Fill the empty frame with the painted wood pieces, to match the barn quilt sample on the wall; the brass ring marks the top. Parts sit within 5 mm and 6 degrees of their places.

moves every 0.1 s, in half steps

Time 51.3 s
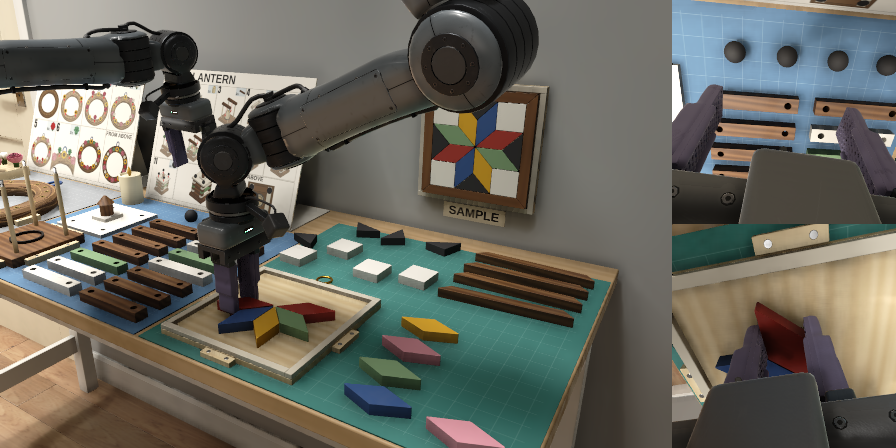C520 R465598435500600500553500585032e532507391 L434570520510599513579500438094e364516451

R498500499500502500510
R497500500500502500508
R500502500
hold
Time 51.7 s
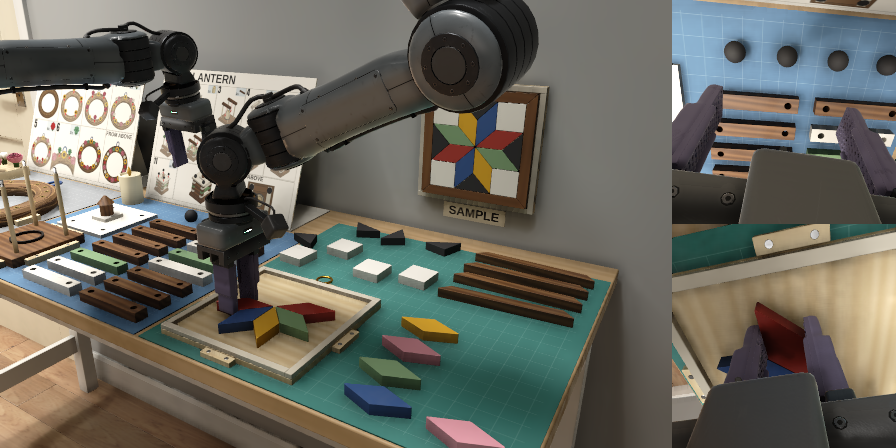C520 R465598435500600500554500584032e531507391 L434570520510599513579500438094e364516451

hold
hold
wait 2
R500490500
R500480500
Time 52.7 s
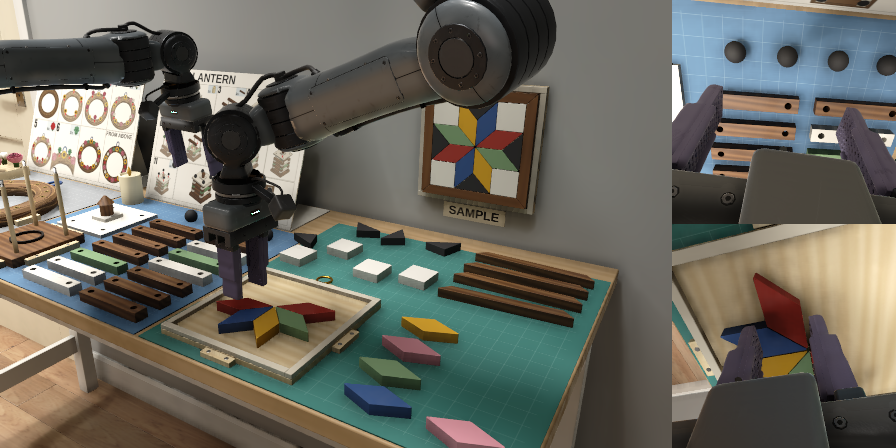C520 R470590432500600500557500582040e534504383 L434570521510599513579500438094e364516450

R580474442500520500500
R584484437500522500500e575416457
R586492438500522500500
R588498438500522500500
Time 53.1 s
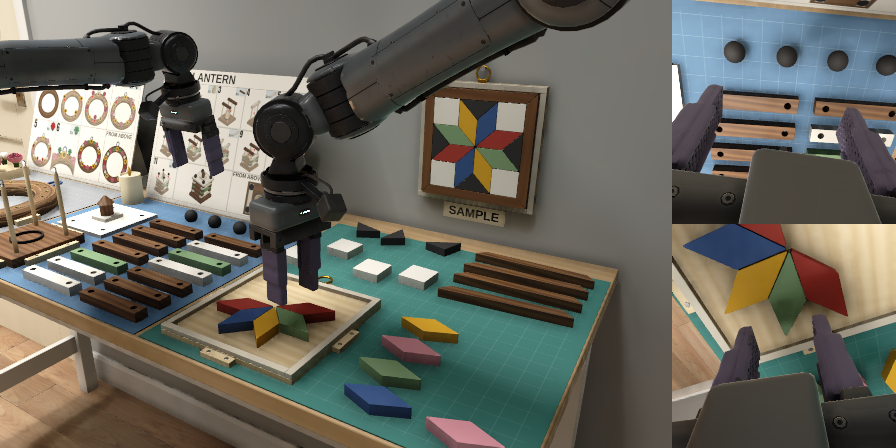C520 R488586418500600500570500572045e549486372 L434570520510599513579500438094e364516450

R585506435500522500500
R584512437500522500500
R580516442500518500500
R570516449500516500500
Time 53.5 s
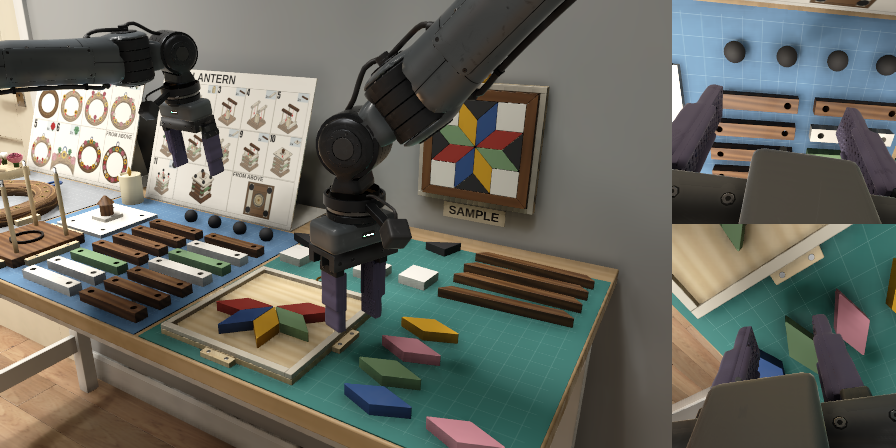C520 R507588404500600499580500560045e556469364 L434570520510599513579500438094e364516450

R547512465500512500500
R526506481500506500500
R509504494
hold
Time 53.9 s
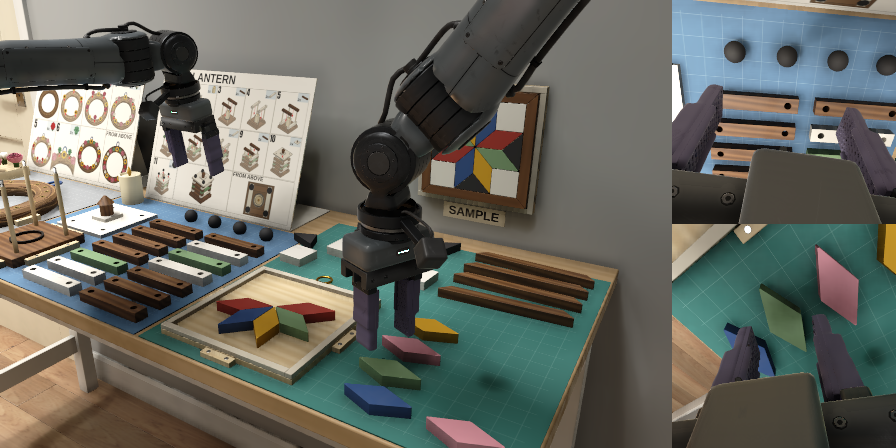C520 R514590399500600500584500555045e557465362 L434571520510599513579500438094e364516450

hold
hold
R500512500
R500526500
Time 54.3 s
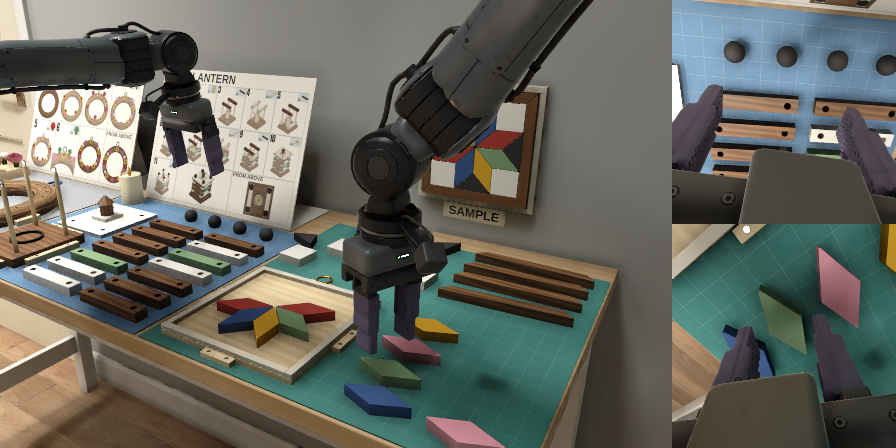C520 R514592399500600499584500555045e557466362 L434571520510599513579500438094e364516450

R497536500
R499540502
R500532500
R500520500
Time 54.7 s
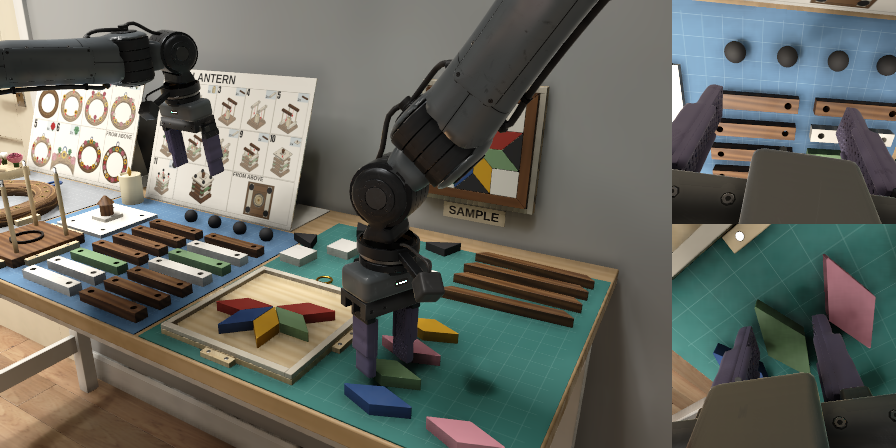C520 R514599399500600500584500555045e555472363 L434570520510599513579500438094e364516451

R500508500
hold
R501500498
hold
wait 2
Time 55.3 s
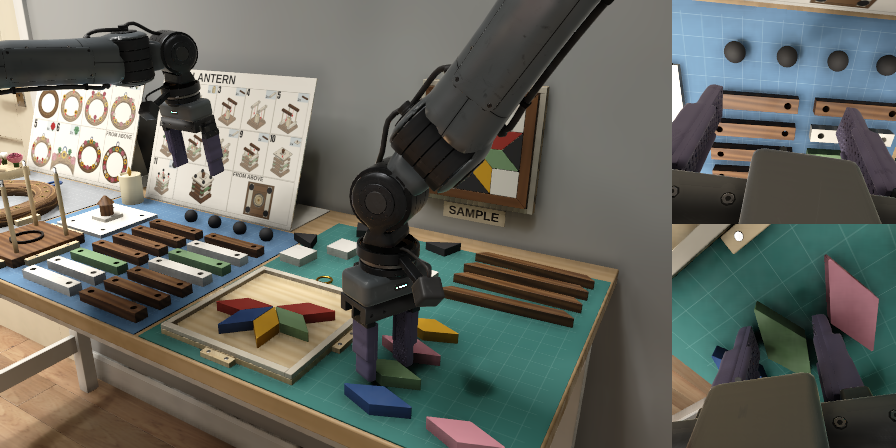C520 R514600399500600500584500555045e554472364 L434570520510599513579500438094e364516450

R500500500501500498477
hold
hold
hold
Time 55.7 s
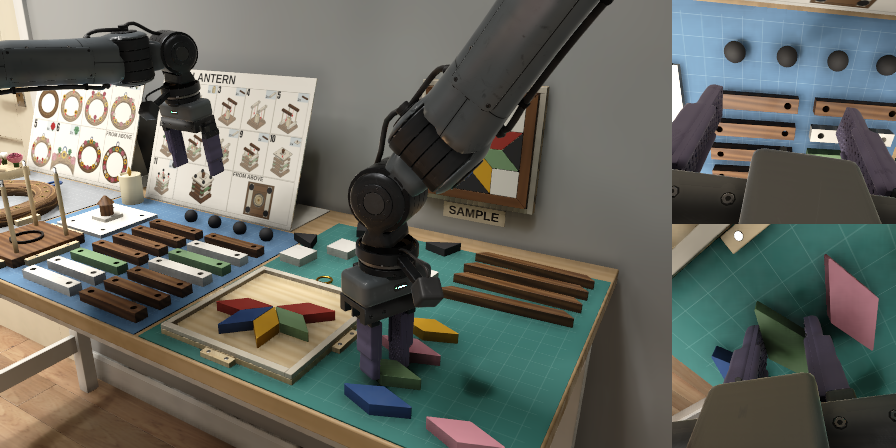C520 R514600399501600500584500555032e554472363 L434570520510599513579500438094e364516450

hold
hold
R500496500500500500490
R500486500
R500476500
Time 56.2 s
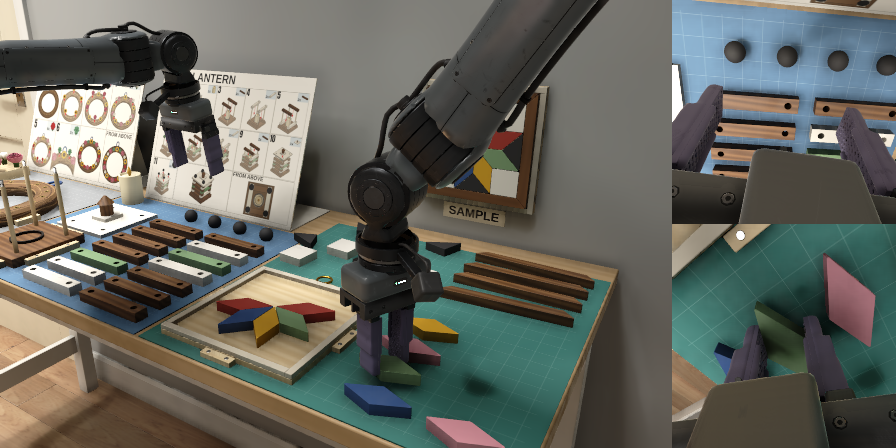C520 R514598399501600500584499555032e555471363 L434570520510599513579500438094e364516450

R499470502500502500500
R488466514500504500500
R472466529500506500500
R450470553499512502500e496526519
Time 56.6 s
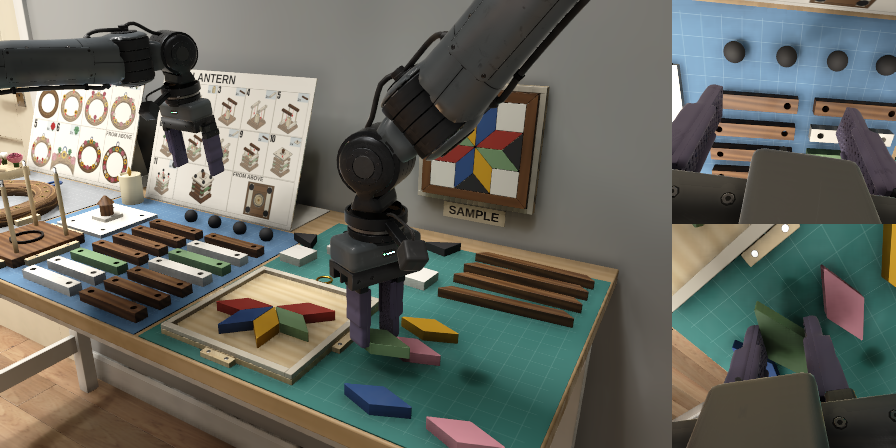C520 R510590404500600500586500551032e556469363 L434571520510599513579500438094e364516450

R431478573499518502500e487554532
R420484585500520500500
R416492587500520500500
R416500587500520500500
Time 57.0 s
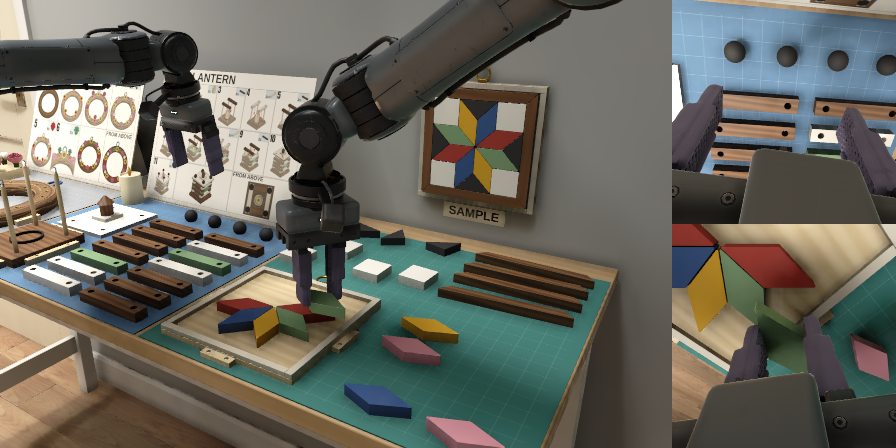C520 R492587423500600500593500538032e550485371 L434571520510599513579500438094e364516451

R416506590500520500500
R420512585500518500500
R427518576500518500500
R444516558500514500500
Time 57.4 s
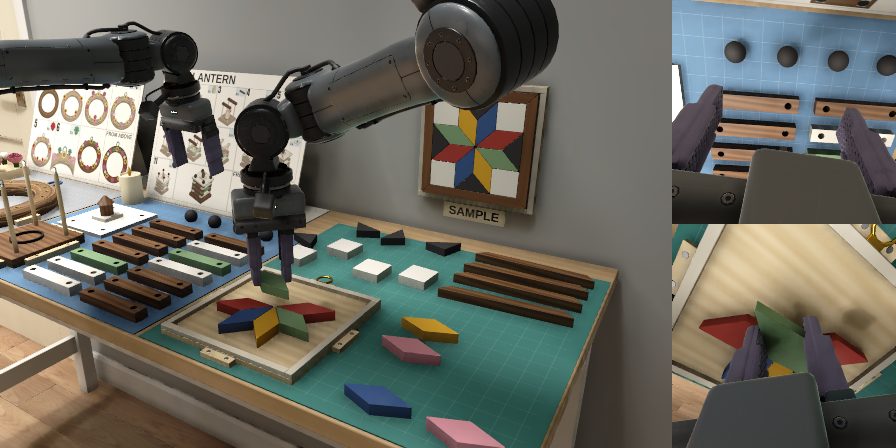C520 R475590441500600500597500524032e532505382 L434570521510599513579500438094e364516451

R466510535500508500500e460530528
R485504514e484512516
Re497502505
hold
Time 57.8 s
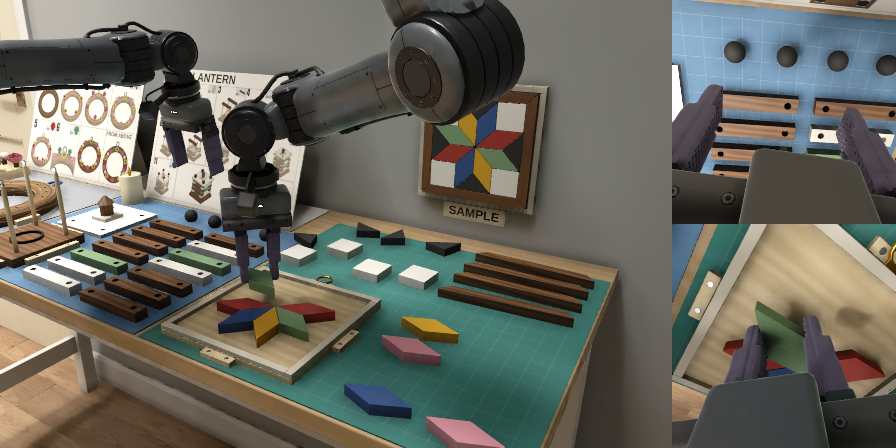C520 R472591444500600500598500522032e526509386 L434570520510599513579500438094e364516451

hold
hold
R500508500
R502516501
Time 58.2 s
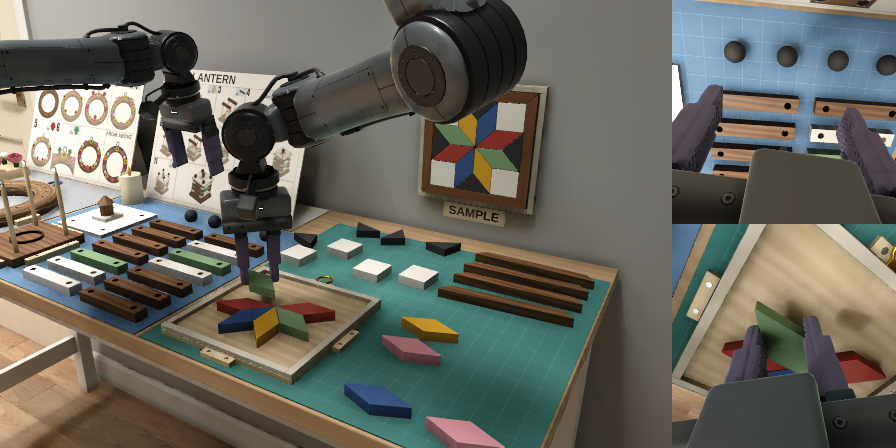C520 R472593444500600500598500522032e527509386 L434571520510599513579500438094e364516450

R500520503
R499522502
R498520499
R500514497500500500500
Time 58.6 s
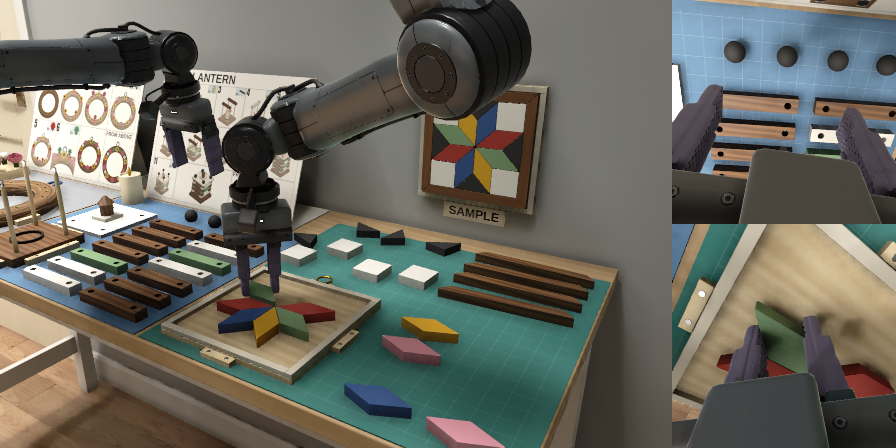C520 R472597444500600500598500522032e529509389 L434570520510599513579500438094e364516451

R500508497
R498502496
hold
R498502499500500500510
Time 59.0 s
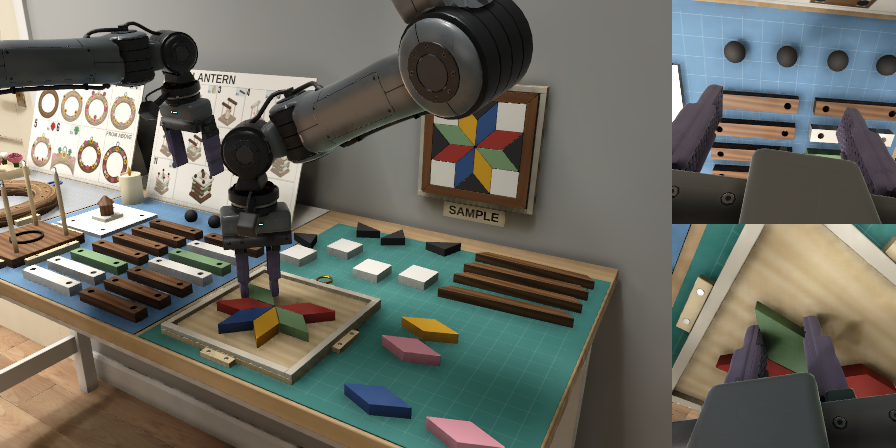C520 R471598443500600500598500522032e529509389 L434571520510599513579500438094e364516451

R500502500500500500508
hold
hold
hold
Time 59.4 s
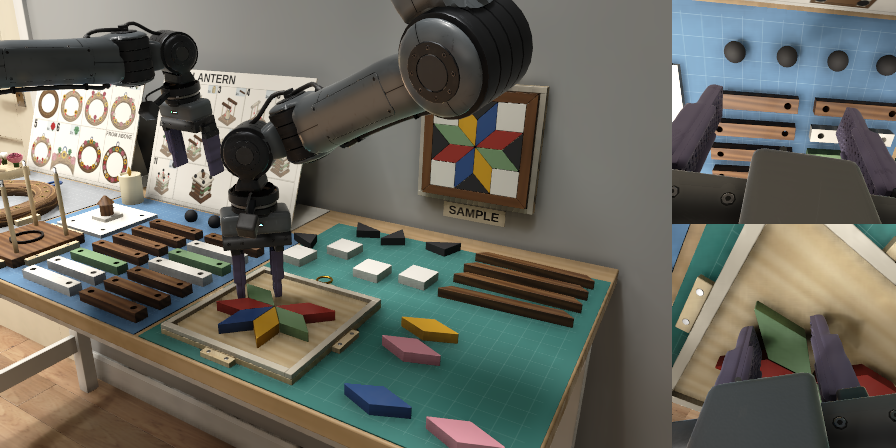C520 R471598443500600500598500522040e529509389 L434571520510599513579500438094e364516450

hold
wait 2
R500492500
R502482501
R508472496500498500500
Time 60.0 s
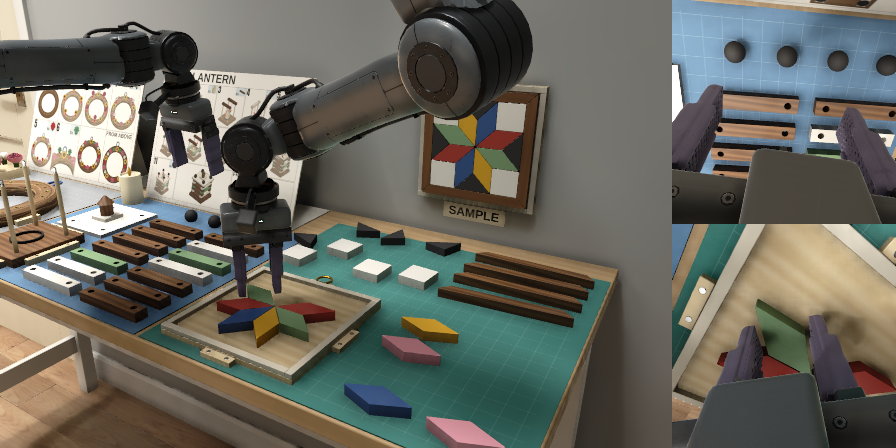C520 R471596443500600500598500522040e529509388 L434570520510599513579500438094e364516450

R520464492500496500508
R549462483498492499500e521482473
R576464476498486499500
R595474469500482500500
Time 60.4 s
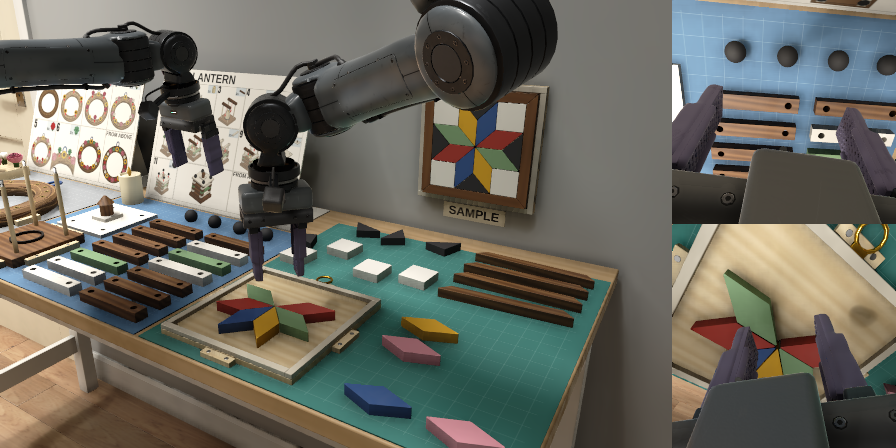C520 R482588440500600500596500528048e534504382 L434570520510599513579500438094e364516450

R601486464500482500500
R606492465500482500500
R604498468500482500500
R602506467500480500500
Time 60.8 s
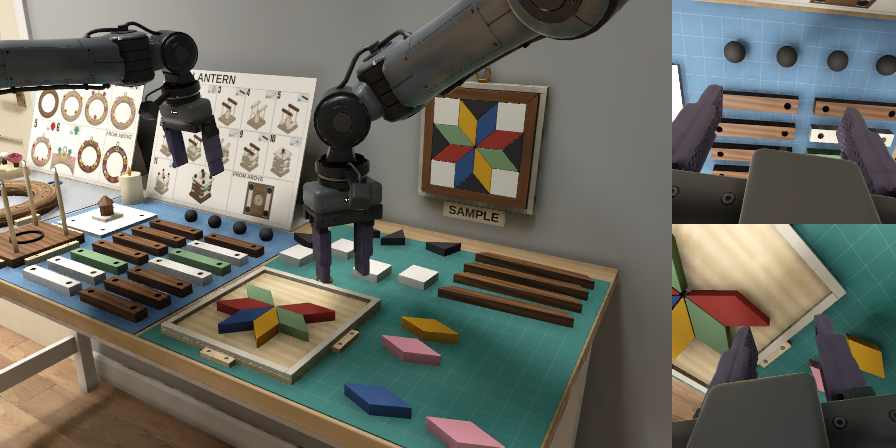C520 R505585432500600500591500542048e549488374 L434570520510599513579500438094e364516450

R601512464500480500500
R595516467500482500500
R583518473500486500500
R556512483500490500500
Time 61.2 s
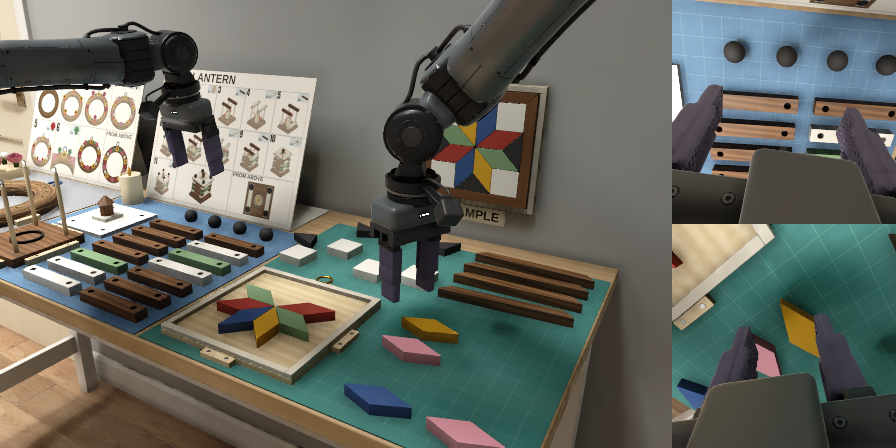C520 R526589425500600500584500554048e556475369 L434571520510599513579500438094e364516450

R529506491
R511502495
hold
R500500500
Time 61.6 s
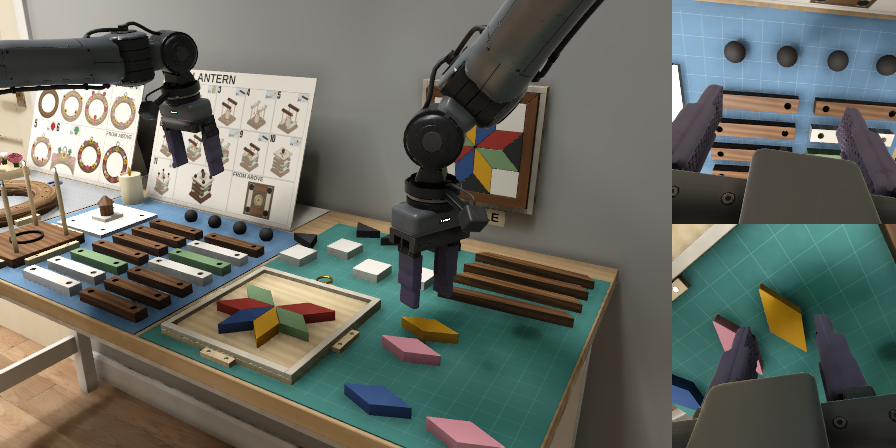C520 R530589424500600500583500556048e556473368 L434571520510599513579500438094e364516450

hold
hold
hold
R500512500
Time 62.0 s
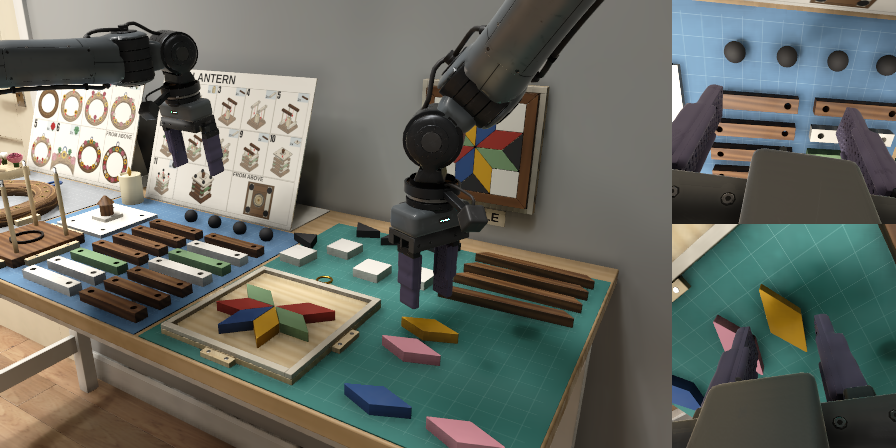C520 R530590424500600500583500556048e556473368 L434570520510599513579500438094e364516451

R500528500500498500500
R498538499
R498540499
R500532500
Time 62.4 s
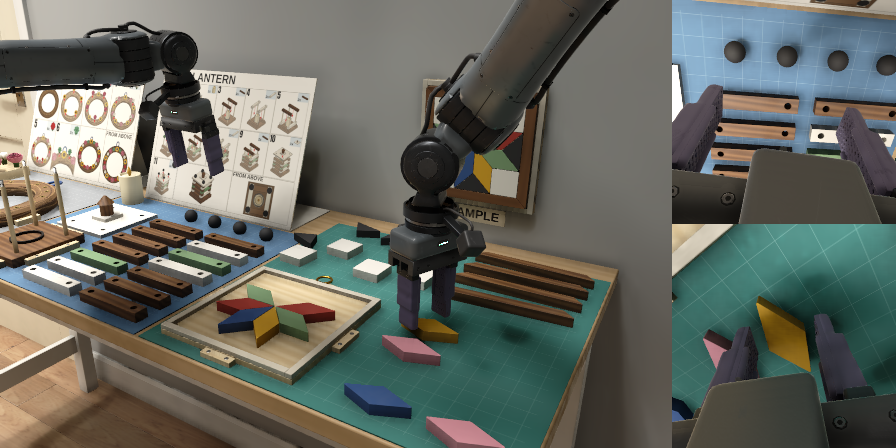C520 R529598424500600500583500556048e554478370 L434570520510599513579500438094e364516451

R500520500
R500508500
R500502500
hold
hold
R500500500500500500474
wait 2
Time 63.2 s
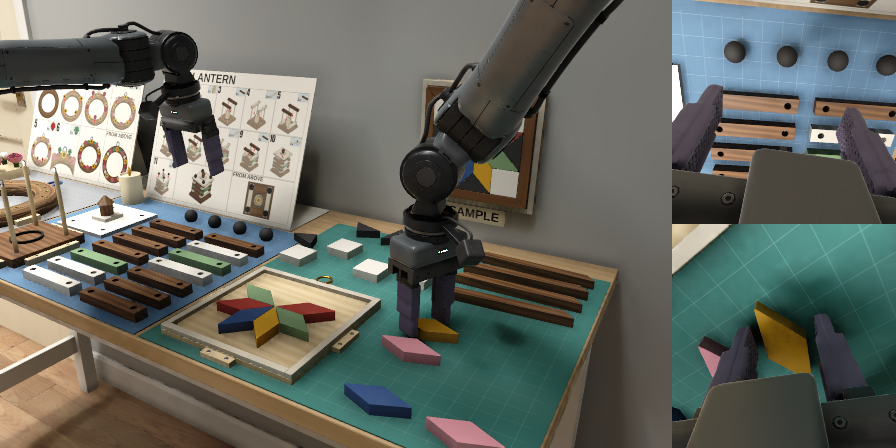C520 R530600424500600500583500556048e553480370 L434570520510599513579500438094e364516450

hold
hold
hold
hold
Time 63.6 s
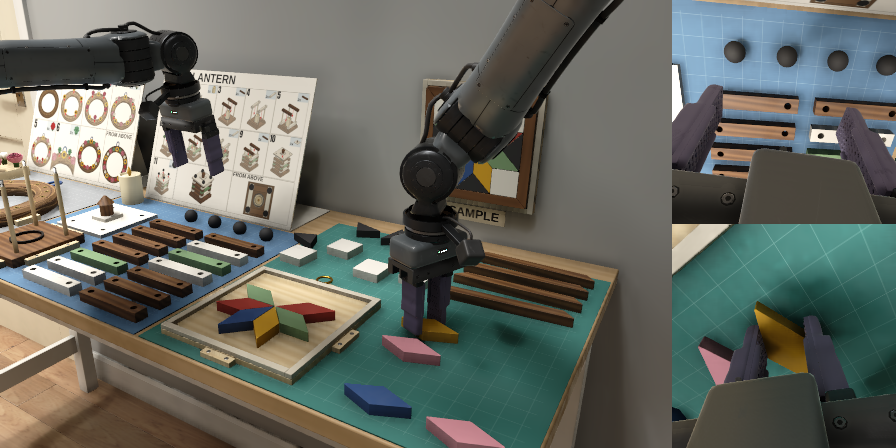C520 R530600424500600500583500556032e553480370 L434570520510599513579500438094e364516450

hold
R500498500500500500490
R500492500
R500482500
R499472502500502500500
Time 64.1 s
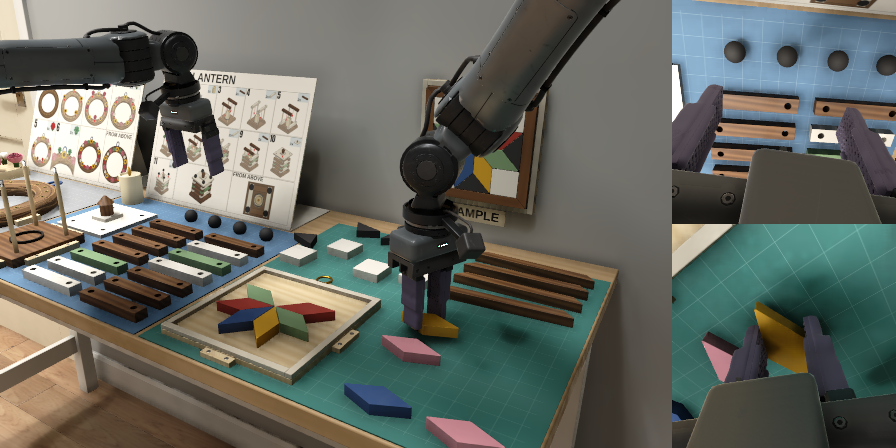C520 R529597424500600500583500556032e554479370 L434570520510599513579500438094e364516450

R495466504500504500500
R479466509500516500500
R457470519500530500500
R434478531500546500500
